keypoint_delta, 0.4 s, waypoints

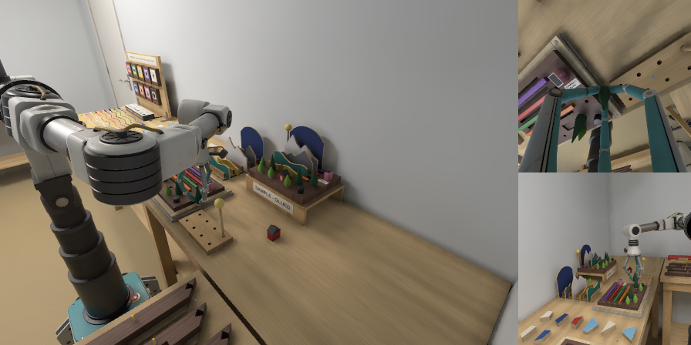R -211 496 730, -9 99 4, -43 0 -90, 20, tips 0 -16 198, 14 8 199, -14 9 199. Base. Camera 554, -1 48 88, 100 2 0

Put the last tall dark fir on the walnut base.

R469471540488501483509501506t500514495i480488492m520488492 B500500500
